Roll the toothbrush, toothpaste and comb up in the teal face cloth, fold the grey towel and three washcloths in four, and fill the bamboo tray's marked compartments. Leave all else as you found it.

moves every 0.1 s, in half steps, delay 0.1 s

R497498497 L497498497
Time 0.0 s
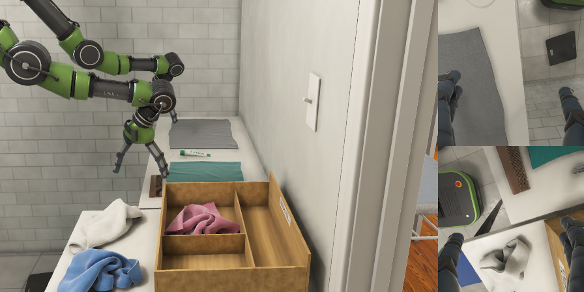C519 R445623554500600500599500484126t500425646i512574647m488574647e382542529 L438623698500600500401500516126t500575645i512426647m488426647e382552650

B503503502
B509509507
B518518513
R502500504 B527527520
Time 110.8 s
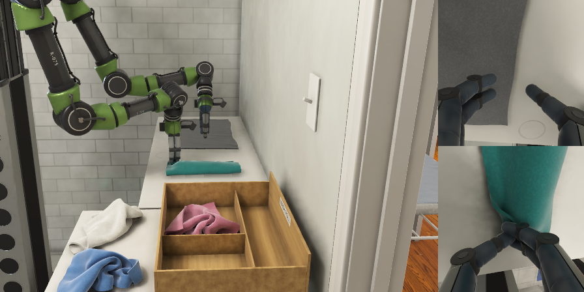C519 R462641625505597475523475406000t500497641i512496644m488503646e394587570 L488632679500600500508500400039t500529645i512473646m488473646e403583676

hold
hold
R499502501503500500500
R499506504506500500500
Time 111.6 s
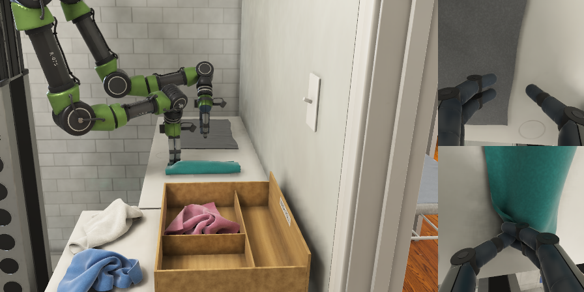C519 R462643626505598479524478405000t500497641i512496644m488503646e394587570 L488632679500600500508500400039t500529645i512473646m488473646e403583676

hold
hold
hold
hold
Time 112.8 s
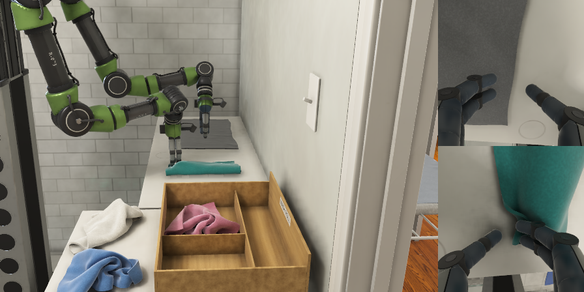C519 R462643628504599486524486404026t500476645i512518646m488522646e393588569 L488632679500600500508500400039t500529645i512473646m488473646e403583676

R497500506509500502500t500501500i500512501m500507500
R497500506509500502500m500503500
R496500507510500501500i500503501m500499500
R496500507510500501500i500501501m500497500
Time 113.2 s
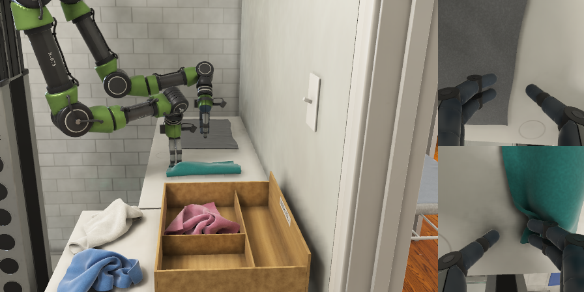C519 R461644629502600491525491404038t500476645i512531646m488531646e393588568 L488632679500600500508500400039t500529645i512473646m488473646e403583676

R495500509510500501500i500498501m500495501
R495502512509500502500i500497500m500494500
R494504513509500502500i500495500m500494500
R494506516509500502500i500495500m500494500
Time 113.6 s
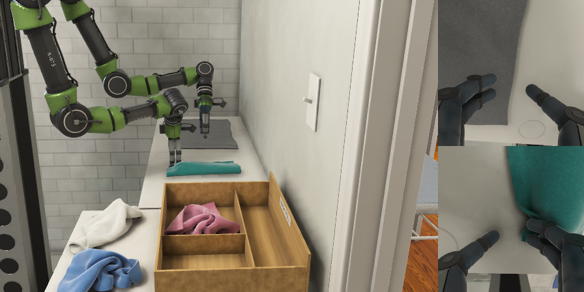C519 R461644631501600496525496403035t500476645i512529647m488527647e392588567 L488632679500600500508500400039t500529645i512473646m488473646e403583676

R492508517509500502500i500495500m500495500
R494506513m500496500
hold
hold
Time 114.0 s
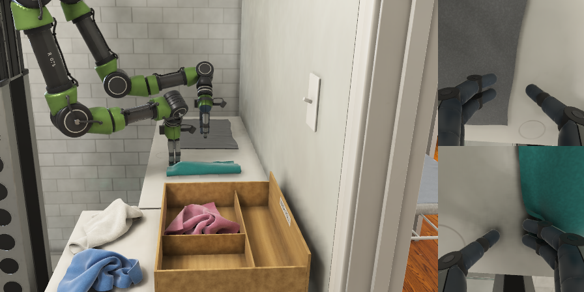C519 R460645633500600500525500403030t500476645i512524647m488521647e392588568 L488632679500600500508500400039t500529645i512473646m488473646e403583676

Rm500501500
Rm500502500
hold
R499490501500502500500t500492500i500507500m500509500
R496474504500504500500t500484500i500516500m500517500
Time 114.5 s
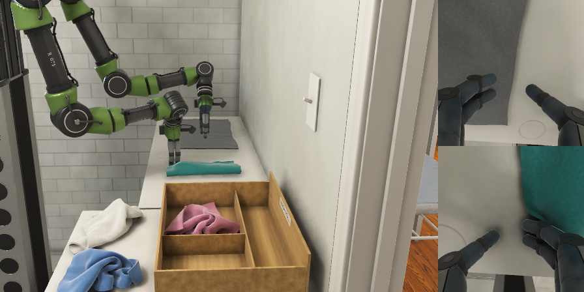C519 R460645634500600500525500403030t500476645i512524647m488523647e392588568 L488632679500600500508500400039t500529645i512473646m488473646e403583676

R497458506500508500500t500477500i500523500m500524500
R501448501499508499500t500480500i500520500m500521500
R515446489499510499500
R534446474500512500500
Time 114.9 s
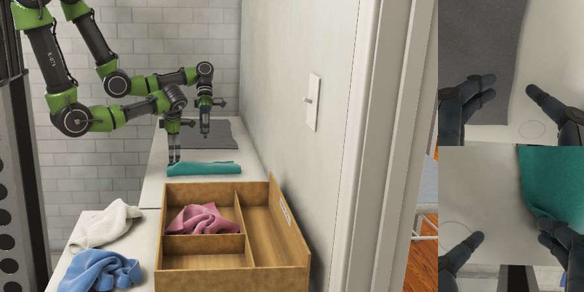C519 R460638634500600500521500402077t500452646i512546647m488547647e392588568 L488632679500600500508500400039t500529645i512473646m488473646e403583676

R553454462500512500500
R562464456500510500500
R564476453500510500500
R563484454500510500500
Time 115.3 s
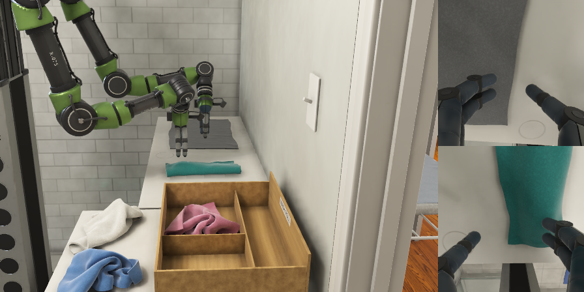C519 R469631628500600500514500401083t500449646i512549647m488550647e396587568 L488632679500600500508500400039t500529645i512473646m488473646e403583676

R562492456500508500500
R560494457499508499500
R555496461499506499500
R549496464
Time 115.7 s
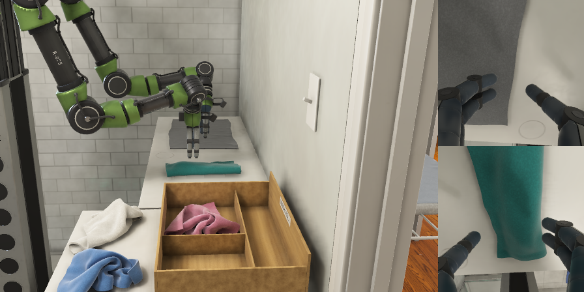C519 R481630620500600500508500400083t500449646i512549647m488550647e404585569 L488632679500600500508500400039t500529645i512473646m488473646e403583676

R535498473500504500500
R520498483
hold
R500498497
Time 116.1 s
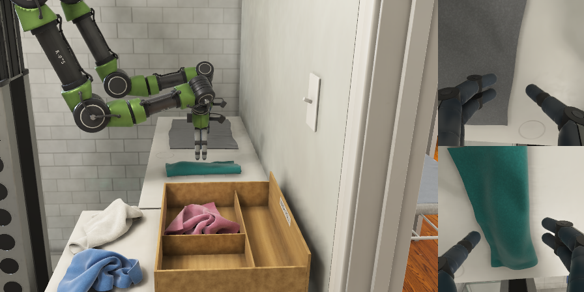C519 R486630617500600500507500400083t500449646i512549647m488550647e407584568 L488632679500600500508500400039t500529645i512473646m488473646e403583676

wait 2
R500508500t500503500i500497500m500497500
R501518499500498500500t500507500i500496500m500495500
R503528497t500503500i500498500m500498500
R503534497t500508500i500494500m500494500
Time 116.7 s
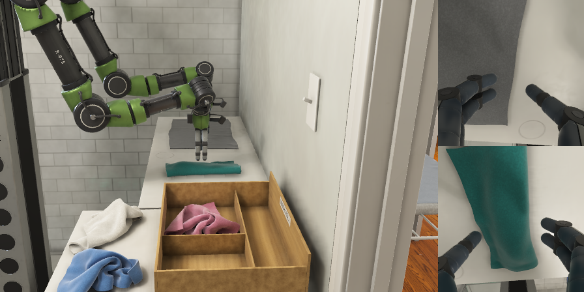C519 R486631617500600500507500400078t500452646i512547647m488548647e407584568 L488632679500600500508500400039t500529645i512473646m488473646e403583676

R501538499t500499500i500500499m500500499
R500540497t500498500i500501500
R499540499m500502500
R499540499i500501500
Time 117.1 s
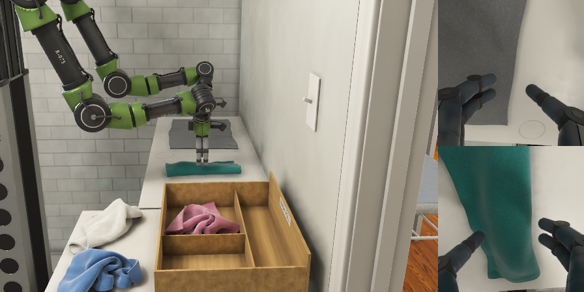C519 R487637617500600500508500400074t500454646i512545647m488546646e407584568 L488632679500600500508500400039t500529645i512473646m488473646e403583676

R499536499
R499528499
R499518499
hold
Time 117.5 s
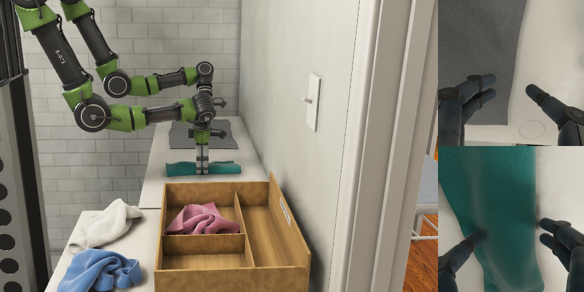C519 R487644617500600500508500400076t500453646i512546647m488547647e407584568 L488632679500600500508500400039t500529645i512473646m488473646e403583676

hold
hold
Rt500504500i500496500m500496500
Rt500505500i500495500m500495500
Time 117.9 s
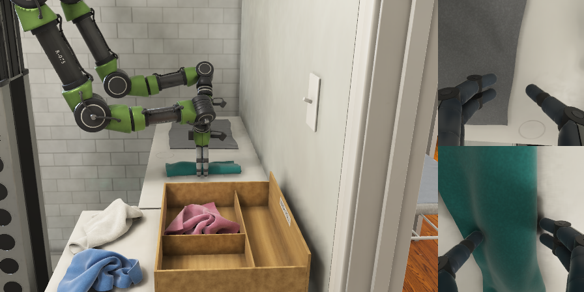C519 R487645617500600500508500400076t500453646i512546647m488547647e407584568 L488632679500600500508500400039t500529645i512473646m488473646e403583676

Ri500495500m500495500
Rt500505500i500495500m500495500
Rt500505500i500495500m500495500
Rt500505500i500495500m500495500
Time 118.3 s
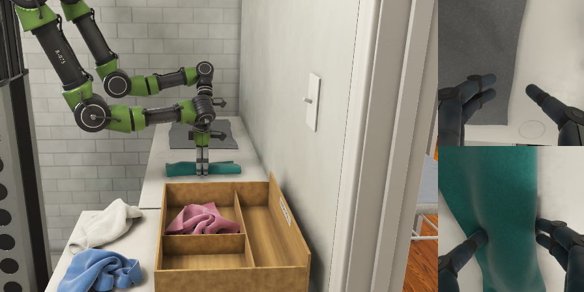C519 R487645617500600500508500400065t500459646i512540647m488541647e407584568 L488632679500600500508500400039t500529645i512473646m488473646e403583676

Rt500505500i500495500m500495500
Rt500505500i500495500m500495500
Rt500505500i500495500m500495500
Rt500505500i500495500m500495500
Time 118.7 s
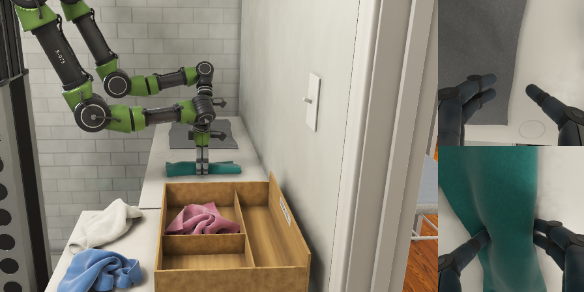C519 R487645617500600500508500400054t500464646i512535647m488536647e407584568 L488632679500600500508500400039t500529645i512473646m488473646e403583676

Rt500505500i500495500m500495500
Rt500505500i500495500m500495500
Rt500506500i500495500m500495500
Ri500494500m500494500
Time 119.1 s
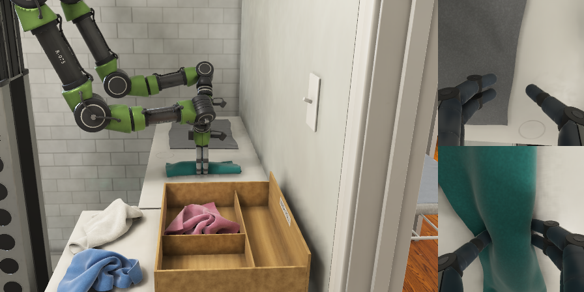C519 R487645617500600500508500400047t500467646i512532647m488532647e407584568 L488632679500600500508500400039t500529645i512473646m488473646e403583676

Rt500501499
Ri500494499m500494499
Ri500494499m500493499
Rt500501499i500494499
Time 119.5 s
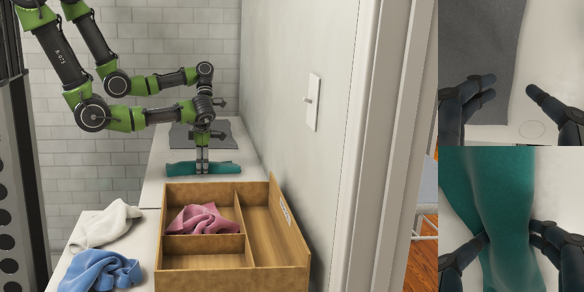C519 R487645617500600500508500400046t500466646i512529647m488530647e407584568 L488632679500600500508500400039t500529645i512473646m488473646e403583676

Rt500501500m500494500
Rt500501500i500495500m500494500
Rt500501500i500495500m500494500
Rt500501500i500494500m500493499
Rt500501500i500494500m500492499
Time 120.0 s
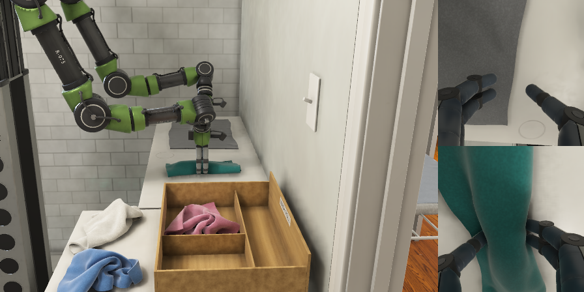C519 R487645617500600500508500400046t500463646i512526647m488526648e407584568 L488632679500600500508500400039t500529645i512473646m488473646e403583676

Rt500501500i500493500m500492499
Rt500501499i500493499
Rt500500499i500492499m500493499
Ri500492499m500493499
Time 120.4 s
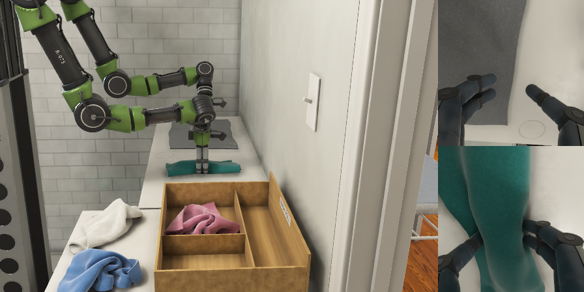C519 R487645617500600500508500400046t500459646i512522648m488522647e407584568 L488632679500600500508500400039t500529645i512473646m488473646e403583676

Rt500501500i500492499m500493499
Rt500501500i500492499m500493499
Rt500501500i500492499m500493499
Rt500501500i500497499m500493499
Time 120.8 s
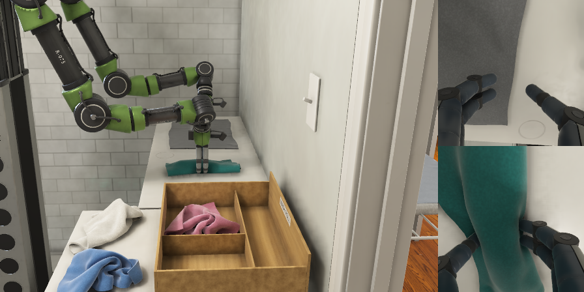C519 R487645617500600500508500400045t500455645i512518648m488518647e407584568 L488632679500600500508500400039t500529645i512473646m488473646e403583676

Rt500501500m500493499
Rt500501500m500493499
Rt500504500i500495498m500496498
Rt500511500i500491497m500492497
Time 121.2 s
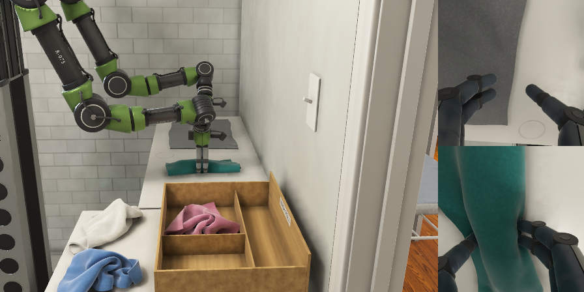C519 R487645617500600500508500400046t500453645i512517647m488515648e407584568 L488632679500600500508500400039t500529645i512473646m488473646e403583676

Rt500517498i500487495m500488495
Rt500518498i500486495m500488495
Rm500487495
Rt500516498i500488496m500488496
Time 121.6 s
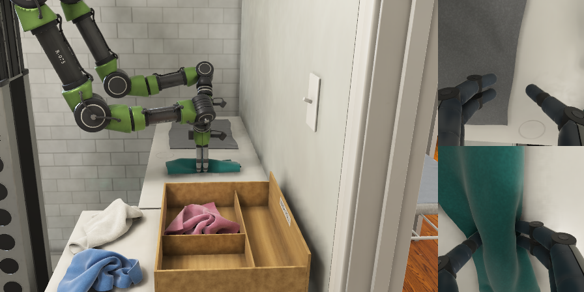C519 R487644617500600500508500400036t500459645i512512646m488512645e407584568 L488632679500600500508500400039t500529645i512473646m488473646e403583676

Rt500514498i500488496m500489497
Rt500514498i500488496m500489497
Ri500487496m500488496
Rt500514498
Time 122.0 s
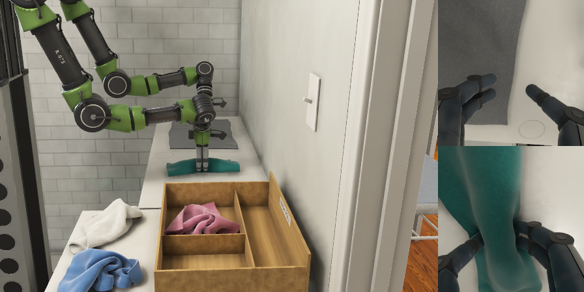C519 R487644617500600500508500400032t500462644i512511646m488511646e407584568 L488632679500600500508500400039t500529645i512473646m488473646e403583676

Ri500487495m500487495
Rt500514498i500487495
Rm500488496
R496508499t500514498i500486495m500488496
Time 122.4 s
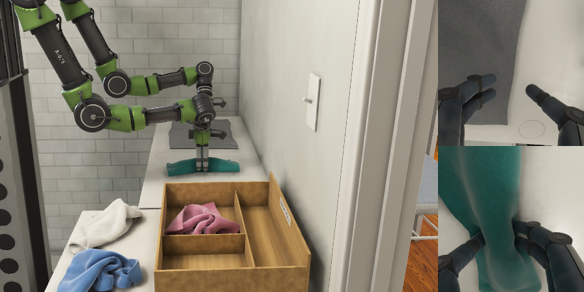C519 R487644617500600500508500400029t500463644i512510646m488509645e407584568 L487632679500600500508500400039t500529645i512473646m488473646e403583676

hold
Rt500514498
Rm500488496
hold
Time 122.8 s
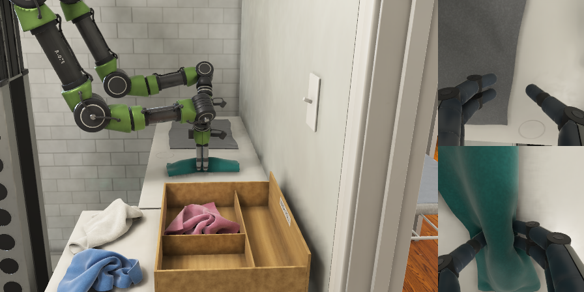C519 R487644616500600500508500400027t500464644i512509647m488508646e407584568 L487632679500600500508500400039t500529645i512473646m488473646e403583676

Rt500514498
Ri500486494
Ri500485494
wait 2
R496502502m500488495
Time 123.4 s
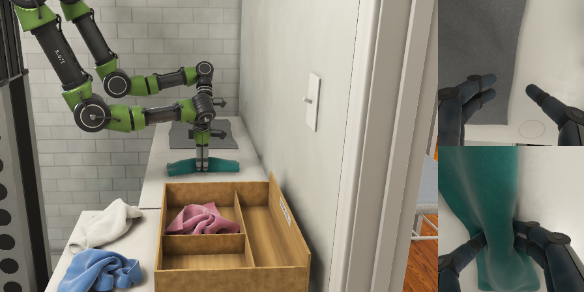C519 R487644616500600501508501400027t500464644i512509647m488508646e407584568 L487632679500600500508500400039t500529645i512473646m488473646e403583676

R494492500
R494482500t500514498
R496472502m500489495
R496466502t500514498i500487495m500489496
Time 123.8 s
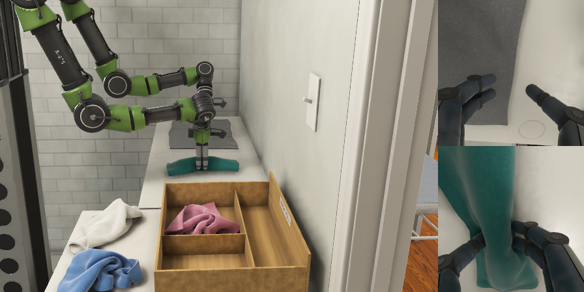C519 R487642617500600500508500400024t500465645i512507646m488505646e407584568 L488632679500600500508500400039t500529645i512473646m488473646e403583676

R497462500
R496464499t500514497i500488495m500490496
R497470500t500514497i500488495m500490496
R497482500m500489495
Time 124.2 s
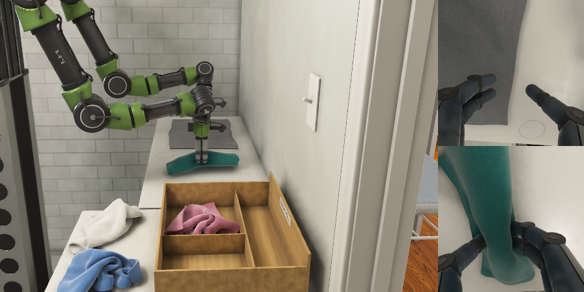C519 R486637617500600500508500400019t500468645i512504646m488503646e407584568 L488632679500600500508500400039t500529645i512473646m488473646e403583676

Ri500488495
R499496499t500514497
hold
Rt500515497i500488494m500489495
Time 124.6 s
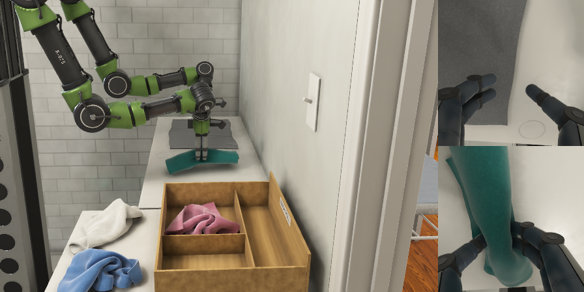C519 R486635617500600500508500400018t500468645i512503647m488502646e407584568 L488632679500600500508500400039t500529645i512473646m488473646e403583676

hold
R498486493500504500500
R501466482500508500500
R501446469500512500500
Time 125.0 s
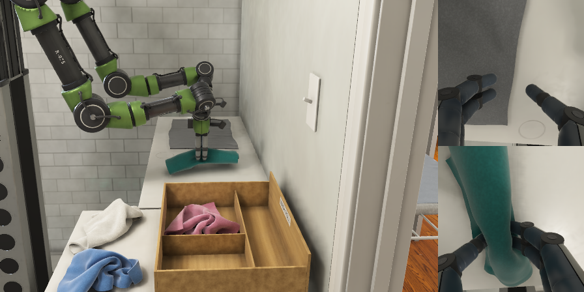C519 R486634617500600500507500400018t500468645i512503647m488502646e407584568 L488632679500600500508500400039t500529645i512473646m488473646e403583676

R502434459500516500500
R502434450500520500500i500487494
R504442442500524500500
R504450430500528500500
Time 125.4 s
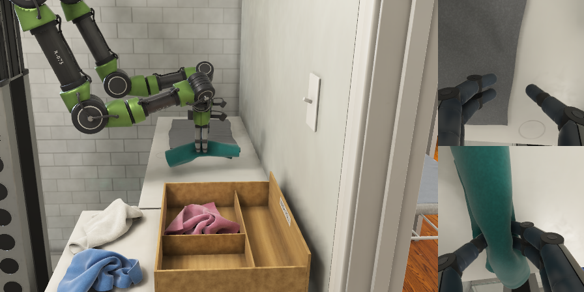C519 R487624611500600500498500400017t500469645i512503646m488502646e406585566 L488632679500600500508500400039t500529645i512473646m488473646e403583676

R506456419500532500500m500489495
R507460406499534501500
R508464396499538501500m500489495
R509466389500542500500t500515496
